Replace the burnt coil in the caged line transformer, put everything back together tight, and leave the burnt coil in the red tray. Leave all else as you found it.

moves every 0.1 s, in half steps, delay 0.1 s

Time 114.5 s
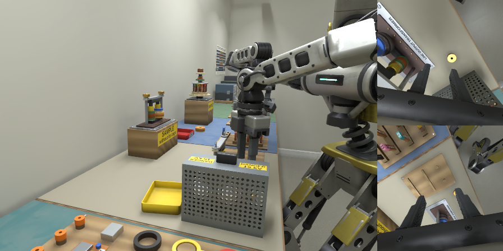C513 R564538482500600500582500443058e555490553 L538559413500600500516500401039e584484363

L476470545500608500500e474502536
L476470545500608500500e476504535
L476470545500610500500e476504536
L476470545500610500500e477504539
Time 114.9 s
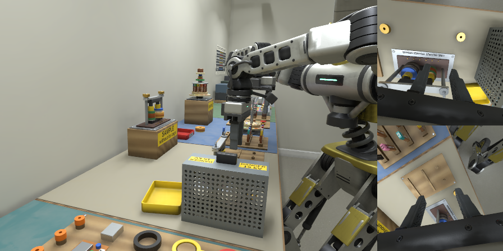C513 R564538482500600500582500443058e555490553 L532551425500600500430500429039e578484371

L476470547500608502500e477506541
L476474547500608502500e479506541
L476484545500608500500e478508545
L480516537500590500500e480524535
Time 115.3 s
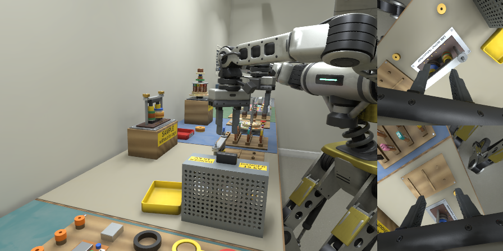C513 R564538482500600500582500443058e555490553 L527546434500600500400500493039e573486380

L486560524500558500500e482538523
L494576511500530500500e491538507
L497562504500512502500e494532501
L500538500e498516498
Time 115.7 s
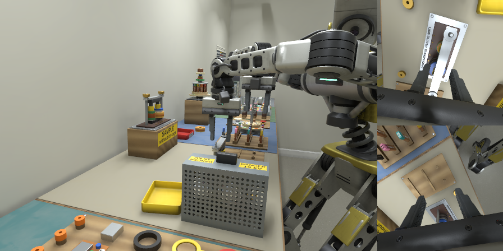C513 R564538482500600500582500443058e555490553 L525557438500600500405500532039e570494384

hold
L500502500502498500461
hold
L500500500500500500500
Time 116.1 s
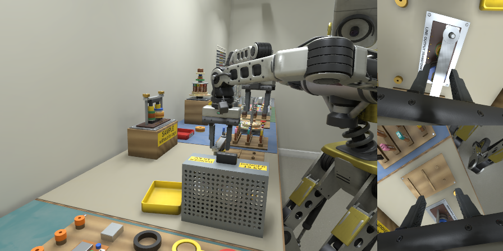C513 R564538482500600500582500443058e555490553 L525561438500600500405500532018e570494383

hold
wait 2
R500498500 L500486500
L500470500
R500498500 L500450500
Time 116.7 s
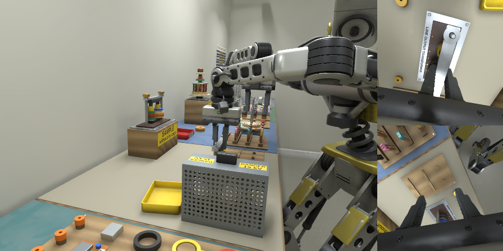C513 R564538482500600500582500443058e555490553 L525559438500600500405500532017e571493383

R496500497 L500436500
R483502483502500500500 L499418496
R465508466 L498412486e512456498
R444512446 L493434454e518466479
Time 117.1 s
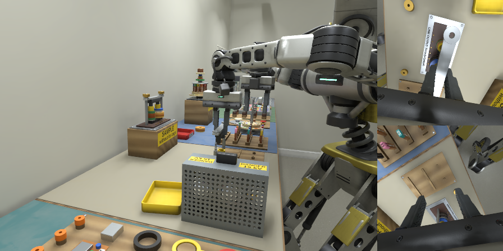C513 R561538479500600500582500443058e553490549 L525543438500600500405500532017e573485383

R430514432 L487466423e519488457
R424514422 L483484406e521500449
R422516420 L486492404e522502451
R420516420 L486492404e524502455
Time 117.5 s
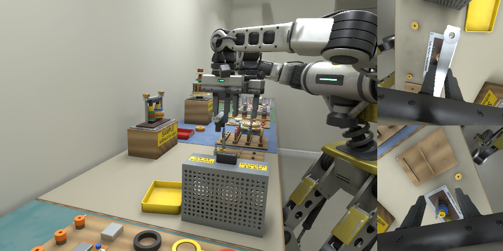C513 R544542462501600501582500443058e546492533 L522536418500600501405500532017e578484372

R422518422 L484492404e523504459
R432536432 L484494404e520506465
R446554448 L486494404e519506469
R468556470 L486492404e516504474
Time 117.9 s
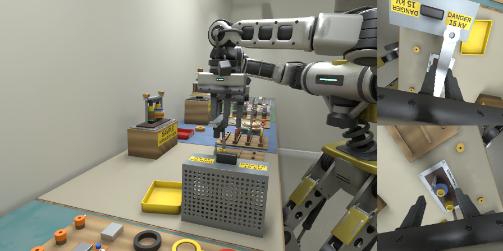C513 R529549447501600501582500443058e543496517 L518535397500600501405500532017e582486364

R489548490 L484492404e513502480
R500528500 L485492408
L486494415
L489494433
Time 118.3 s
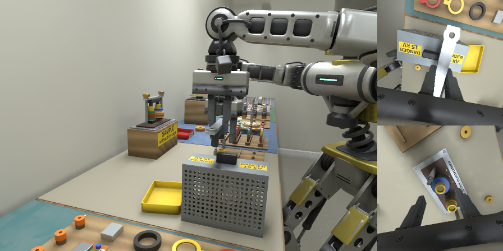C513 R527556446500600501582500443058e543499516 L515533376500600501405500532017e585487360

L493494454
L498496475
hold
hold
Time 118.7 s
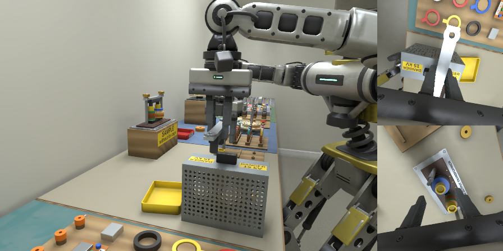C513 R527556446500600501582500443058e543499516 L514533369500600500405500532017e585487360

hold
hold
R500518500
R500538500498500500500
R502548500
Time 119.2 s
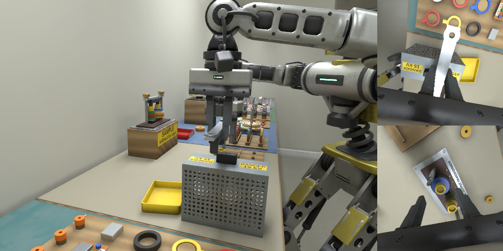C513 R527560446500600500582500443058e543501516 L514533370500600500405500532017e585487360

R502550500
R500542500
R500530500
R500514500
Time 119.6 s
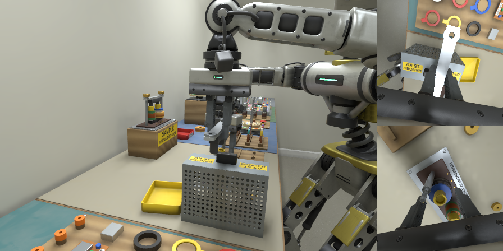C513 R528569446500600500582500443058e543506516 L514533370500600500405500532017e585487360

hold
R500500500
R500500500500500500460
R500500500500500500460
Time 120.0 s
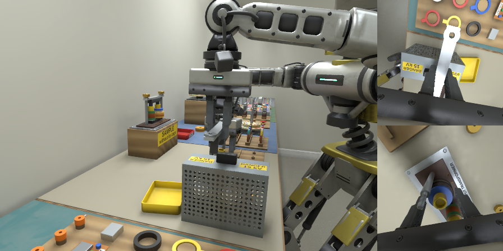C513 R528570446500600500582500443050e543506516 L514533370500600500405500532017e585487360

R500500500500500500460
R500500500500500500490
R500500500500500500490
R500500500500500500490
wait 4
R500490500
R500480500
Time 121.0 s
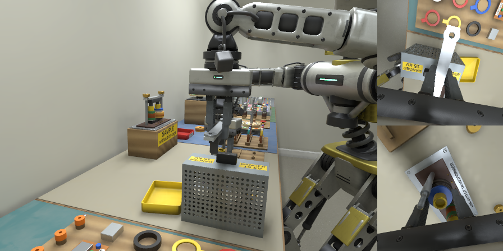C513 R528568446500600500582500443045e543506516 L514533370500600500405500532017e585487360

R502464498
R511456498
R536464490
R561482478
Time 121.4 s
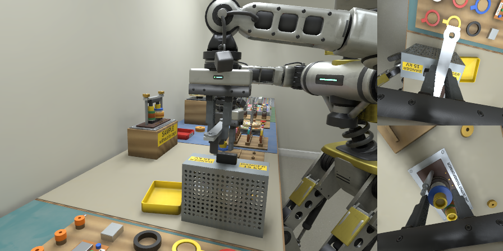C513 R533561444500600500582500443045e543502516 L514533370500600500405500532017e585487360

R570502469
R567522465
R556540459
R546552457
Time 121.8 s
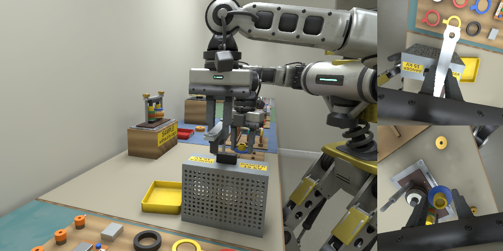C513 R545565437500600500582500443045e543504509 L514533370500600500405500532017e585487360

R537560460
R528560464
R518556477
R508548491
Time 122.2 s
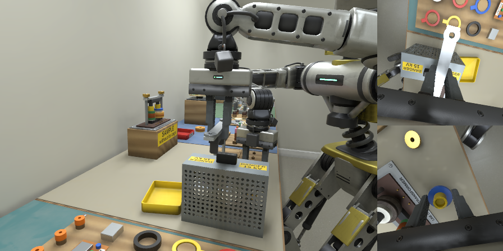C513 R552578429500600500582500443045e544511500 L514533370500600500405500532017e585487360

R502534500
R500522500
hold
hold
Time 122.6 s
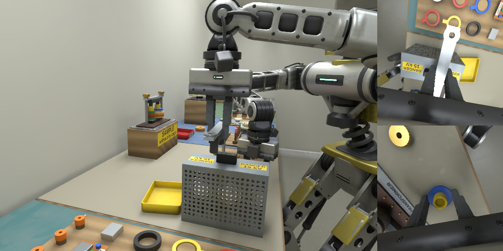C513 R552584429500600500582500443045e544514500 L514533370500600500405500532017e585487360

hold
R498500500500500500510
hold
hold
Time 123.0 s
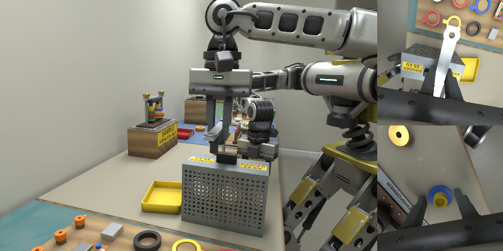C513 R552584429500600500582500443055e545514499 L514533370500600500405500532017e585487360

hold
R500484500
R500454502
R489426516
R469410539
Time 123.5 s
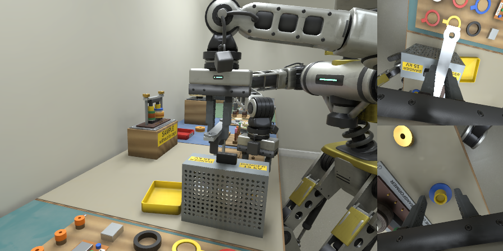C513 R551574431500600500582500443055e544509502 L514533370500600500405500532017e585487360

R442416557
R416438563
R410478554e500480551
R421524537e500504526
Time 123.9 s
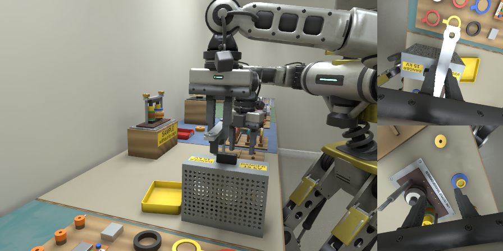C513 R535562443500600499582500443055e543502515 L514533370500600500405500532017e585488360

R446550521e499524508
R476552510e498526502
R496536501e500518500 L500500500
R502516498e500510498
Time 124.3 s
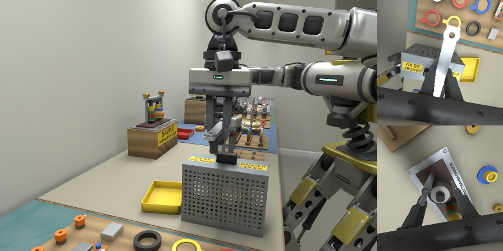C513 R527571446500600500582499443055e543506516 L514533370500600500405500532017e585487360

R502504500500500500460
R500500500500500500460
R500500500500500500463
R500500500
